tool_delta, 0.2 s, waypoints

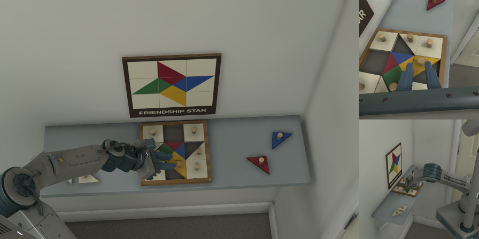R -28 1585 791, 73 64 24, 31 0 -95, 21. Camera 1641, 0 86 51, 100 0 0

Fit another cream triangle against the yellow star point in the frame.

R501501501500500500500
